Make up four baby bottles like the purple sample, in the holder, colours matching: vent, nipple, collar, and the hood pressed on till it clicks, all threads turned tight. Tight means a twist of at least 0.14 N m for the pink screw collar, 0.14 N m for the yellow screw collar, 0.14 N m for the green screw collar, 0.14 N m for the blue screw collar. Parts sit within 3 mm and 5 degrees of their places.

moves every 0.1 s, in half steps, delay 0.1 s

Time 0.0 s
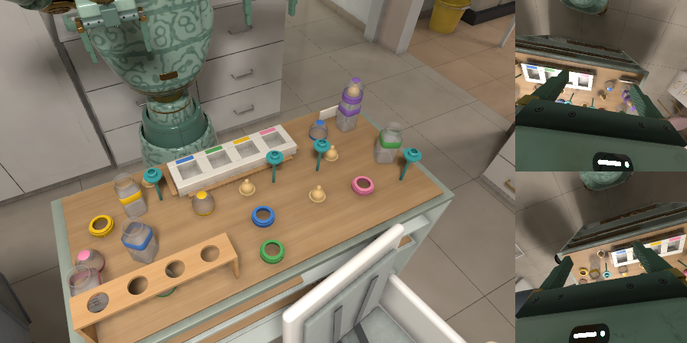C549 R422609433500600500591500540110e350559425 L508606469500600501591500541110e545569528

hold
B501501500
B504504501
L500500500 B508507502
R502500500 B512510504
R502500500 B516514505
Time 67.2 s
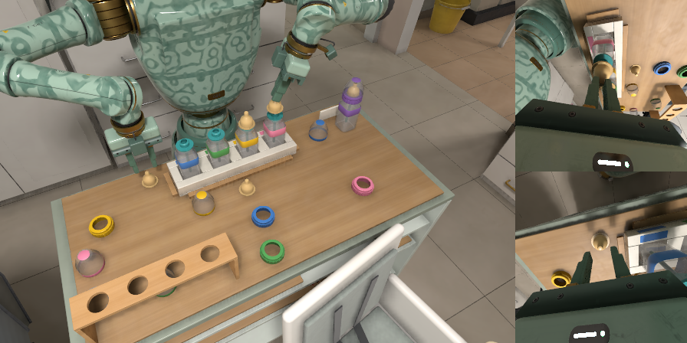C549 R429665395500600500589500546034e359597408 L511636427466594497508500400010e575600481

R498530502 L498522500
R498522502 L500516500
R498512500 L500510502
hold
hold
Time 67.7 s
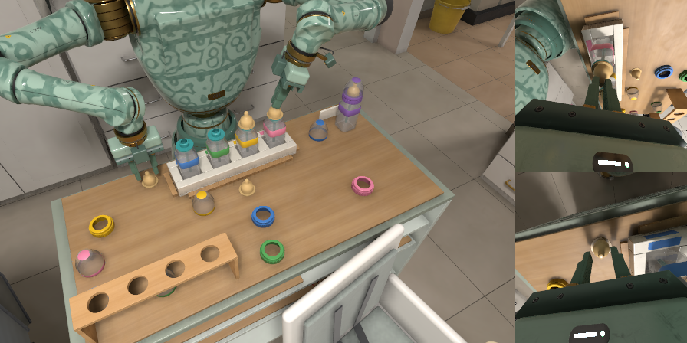C549 R429672396500600499589500546034e359599408 L511640427466594497508500400010e576603482

R500498502500500500474 L500500500500502500521
hold
hold
L498498502
hold
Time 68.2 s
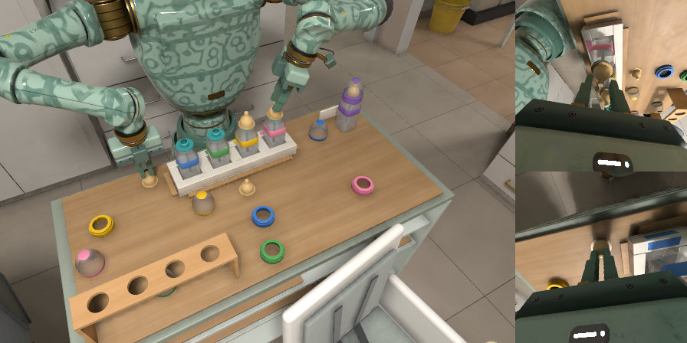C549 R429672396500600500589500546010e359599408 L511641427466594498508500400031e575603482

R500498500500500500497
hold
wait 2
R500482502
R500460502
R498428500
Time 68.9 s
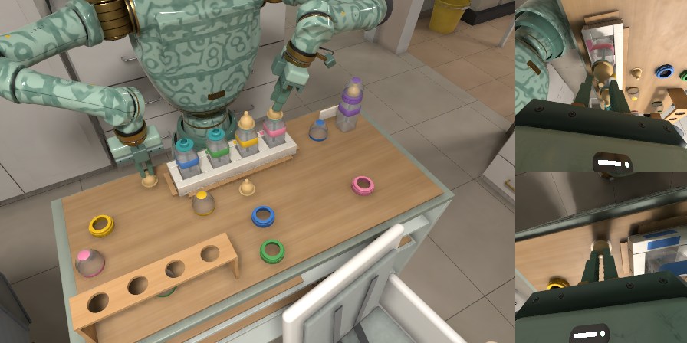C549 R429670396500600500589500546009e359599408 L511641427466594498508500400031e575603482

R500400502
R511384505
R527382504e525444494
R560400508
R591424511
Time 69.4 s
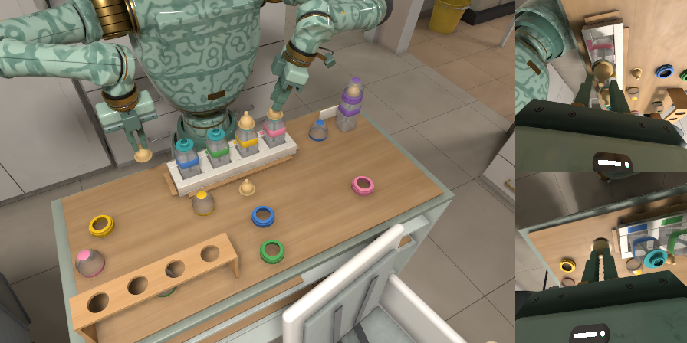C549 R431644396500600499589500545009e360589409 L510640427466594497508500400031e575603482

R605448513
R601466512
R566492509
R529512506
R508514503
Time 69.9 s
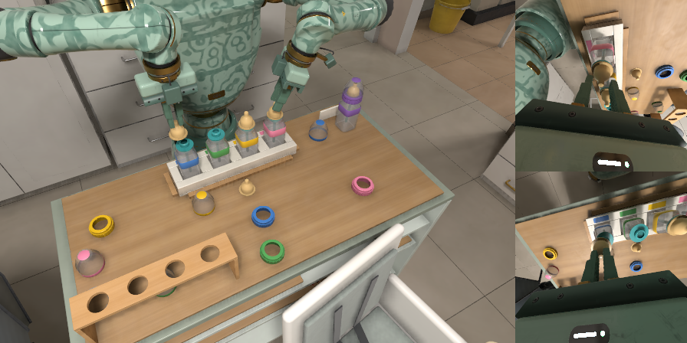C549 R455632398499600500589501545009e382579401 L511641427466594498508500400031e575603482

hold
hold
hold
R498500500
hold
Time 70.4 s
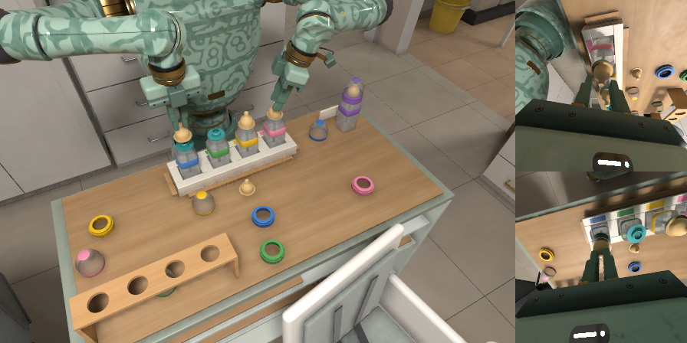C549 R456633399500600500589500545009e383580400 L511641427466594497508500400031e575603482

hold
hold
R500508500
R498520500
R498526502
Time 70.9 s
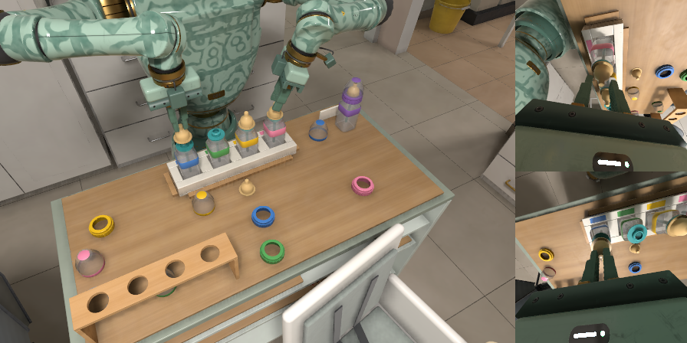C549 R456635398500600500589500546009e383580400 L511641427466594497508500400031e575603482

R500524502
R500520500500500500500
R500516500500500500521
R498508500
R498502502
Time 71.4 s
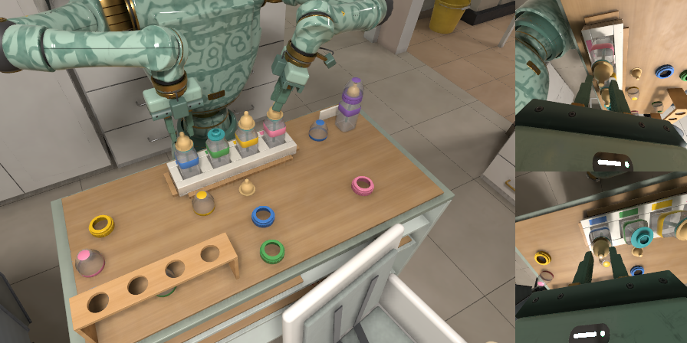C549 R456641398500600500589500545030e383583399 L511641427466594497508500400031e575603482

hold
hold
hold
R500482500 L500482500
R498466498500500500503 L500466500500500500503
R489454494500504500500 L492452489500506498500
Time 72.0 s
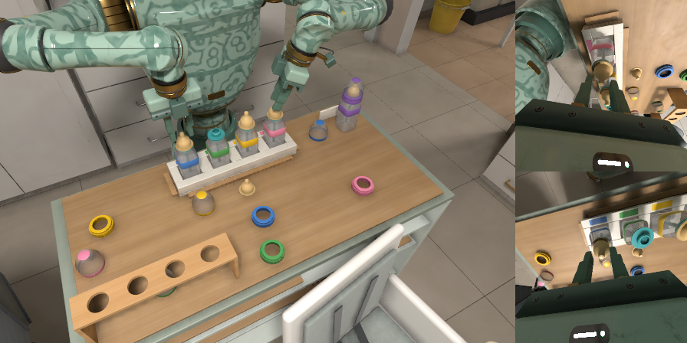C549 R456640398500600500589500545030e383583399 L511639427466594498508500400031e575602482

R475456481500508500508 L484454472499514492509
R450494459502516500500 L472492443500530484500
R429538442502522500508 L460534417499542476509
R419562431500526500500 L453556402496548474500
R418564433500526500508 L453558402492548475509
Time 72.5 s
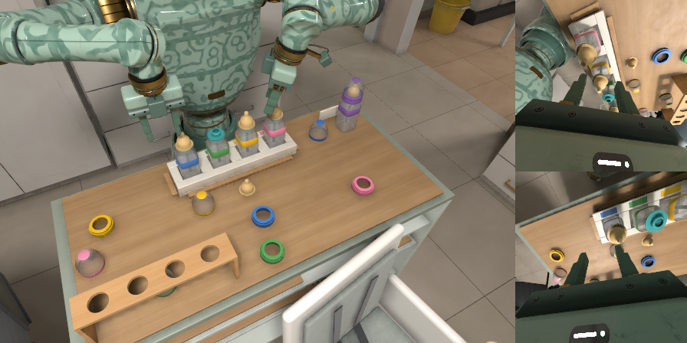C549 R446636390500600501594500535049e374583402 L505635415476597503487500401051e562596468

R420562435498526500500 L456560403488548473500
R420562435498526500509 L458560407486546476500
R420562433500528500500 L468572434489532483500
R420562433500526500507 L483578464493516491500
R427560440498524502500 L498566486
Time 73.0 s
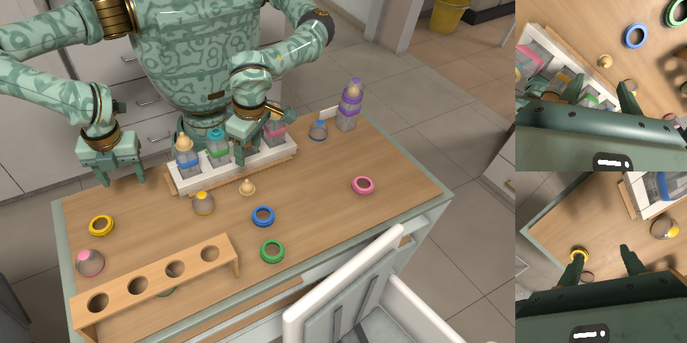C549 R423654372501600501599499511066e360594408 L494652391498600502448501414060e532605451

R436556447498522502500 L502546498496502499503
R458546464498514500500 L500524500
R482534484498506500500
R495516497
hold
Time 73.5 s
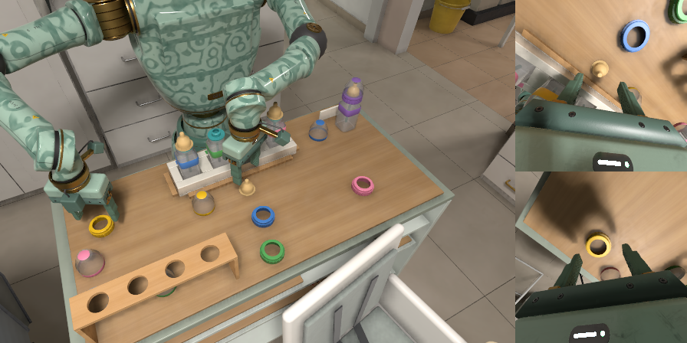C549 R409668360500600501600500495073e357599409 L493662389500600500446500416063e530612451

hold
hold
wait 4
R502498502
hold
hold
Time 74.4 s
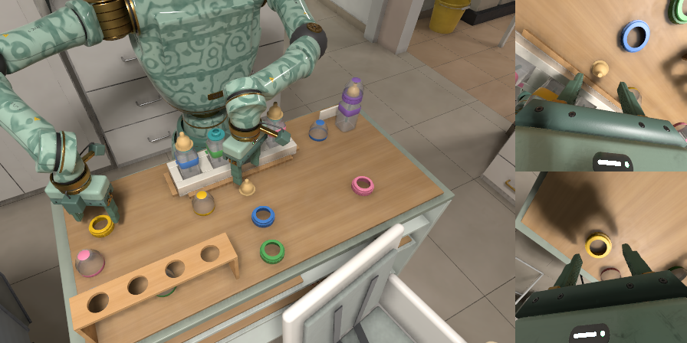C549 R409669360500600500600500495073e357600409 L493662389500600499446500416063e530612451

hold
R496508503 L500510502500500500484
R494518503 L501520504500500500471
R494530503 L501532504
R494536503 L500538502
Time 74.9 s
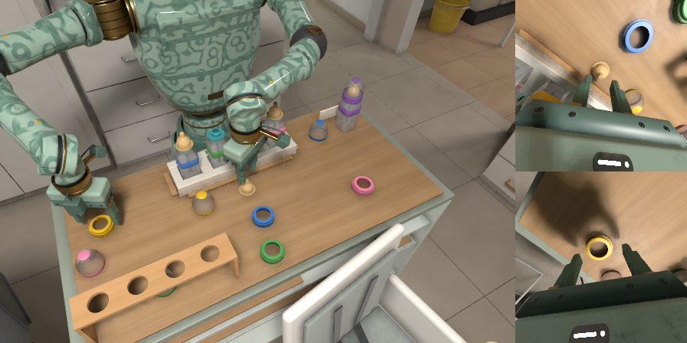C549 R408671360500600500600500495073e357600409 L494665389500600500446500416034e531613452

R496532503 L500534500
R498524502 L500524500
R500512502 L500512502
hold
hold
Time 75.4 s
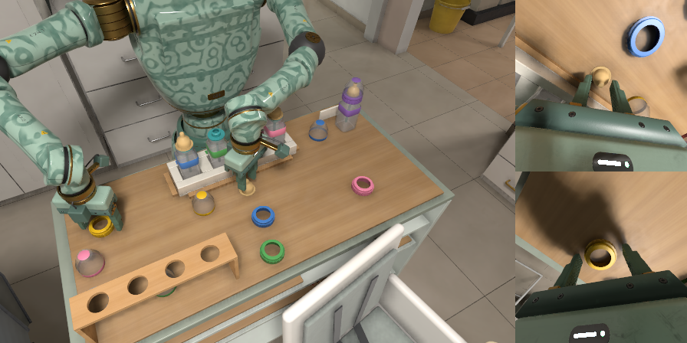C549 R408678361500600500600500495073e357603409 L494672390500600500446500416034e530618452

R500498500500500500477 L500498500500500500474
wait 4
R500500502500500500496 L500498502500500500497
hold
hold
hold
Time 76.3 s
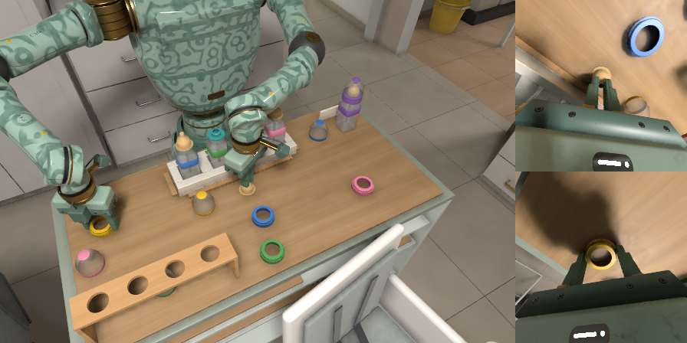C549 R408678361500600500600500495054e357603409 L494672390500600500446500416010e530618452

L500482502
L500460502
L500428500
L498398502
L491382509502506500500
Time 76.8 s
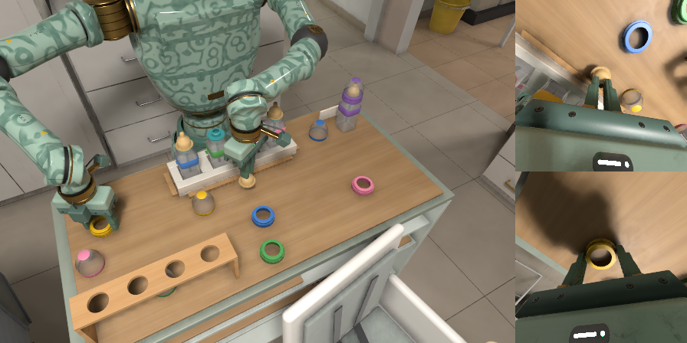C549 R408678361500600500600500495054e357603409 L494661389500600499446500416010e531613452

L481382519502516500500
L458402543500534500500
L436424564500550500500
L430446573500558500500
L431464569500556500500
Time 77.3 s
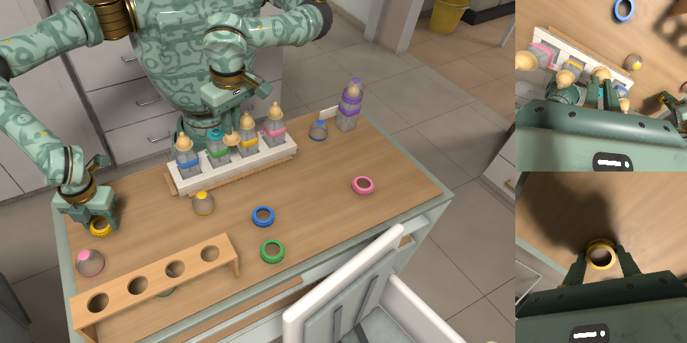C549 R408678361500600500600500495054e357603409 L483634400500600499424500435010e531597451

L454490547502536500500
L479512521502516500500
L493514507502506502500
hold
hold
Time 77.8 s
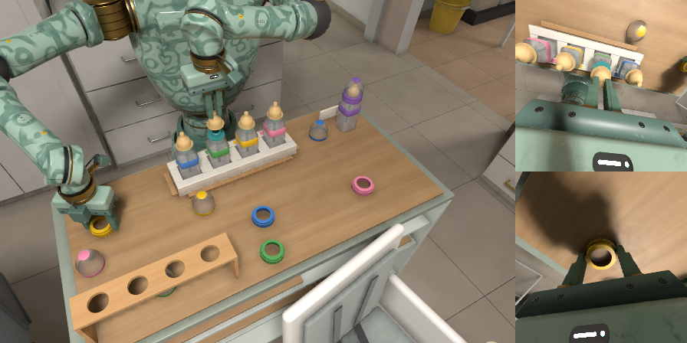C549 R408678361500600501600500495054e357603409 L475633408500600500411500454010e530596451

hold
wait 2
L500510500
L500520498
L500526498
L500526500
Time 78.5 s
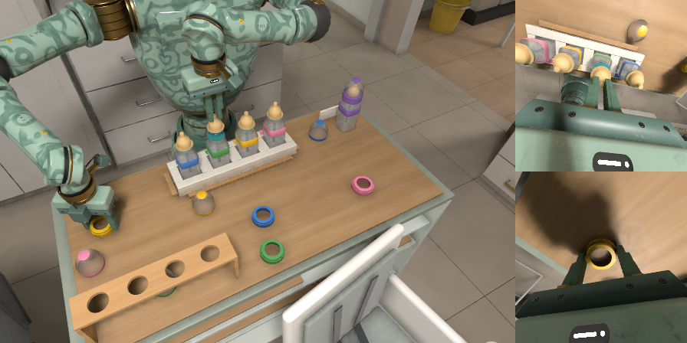C549 R408678361500600501600500495054e357603409 L475636408500600500411500454010e530597451

L500522502
L500518500498500500520
hold
hold
L500500502
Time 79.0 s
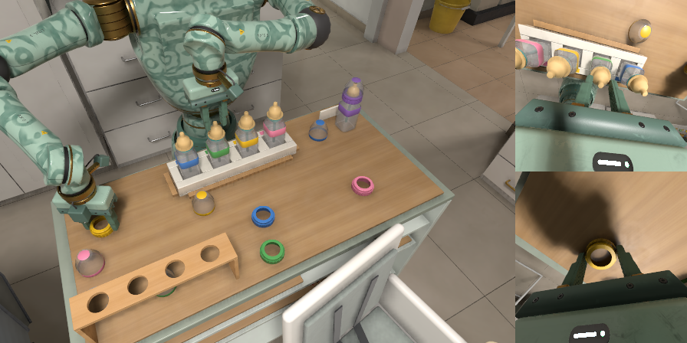C549 R408678361500600501600500495054e357603409 L475641408499600500411499454030e531602451

hold
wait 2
R498482500 L500482500
R498460500e496482503 L502464500502498498503
R500426502e489470510 L514450500500492498500
R503400504 L534452497500482500505
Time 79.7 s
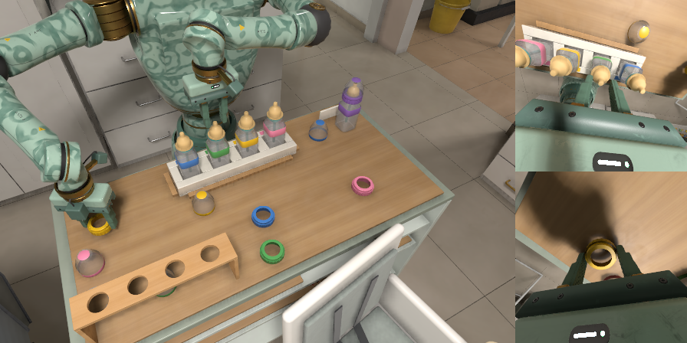C549 R408674360500600500600500495054e357601409 L475638407500600500411500454033e530599451

R511384508500498500500 L569486490500462500500
R523384517500496500500 L599526484500444500506
R554406537500490500500 L612546480500436502500
R581434557502486502500 L614548479500434500506
R595454567502484502500 L613548482500436500500
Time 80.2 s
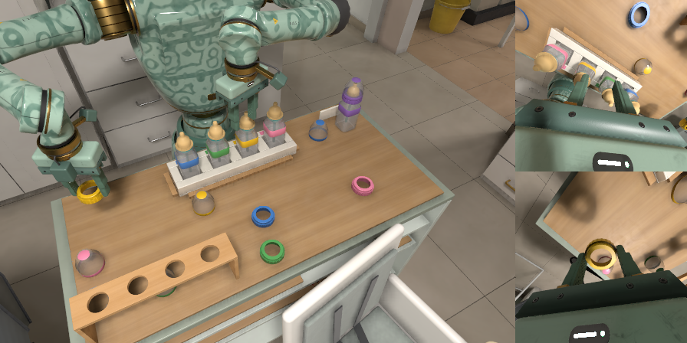C549 R414646364501600499600499498054e357592410 L495637404500600500436500423044e544596456

R601466570500482500500 L613546482500436500505
R603472572500480498500 L613548482502436500500
R603474572502480500500e569470472 L612546480500436500506
R603474572502482500500e575464475 L612548480500436500500
R603472572500482500500e581472476 L613546482500436498506
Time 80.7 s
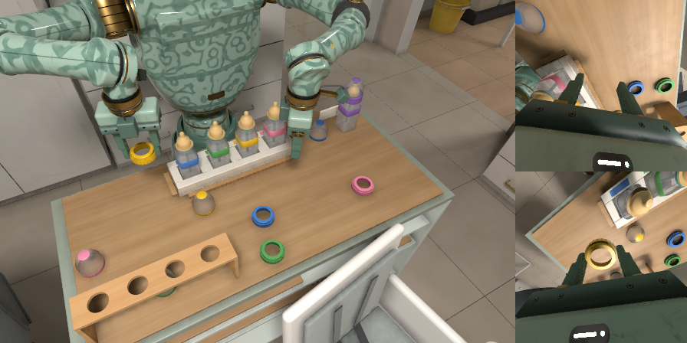C549 R441637383500600500599500515054e371584403 L526651398500600501492500400061e557603463

R603472572500482498500e592478479 L611546482500436498500
R603474572502482498500e595478484 L610546480500438500505
R603474572502482498500 L606544481500440500500
R605472572502480500500 L596540482498446498500
R603474572502480500500 L569530488498460498500
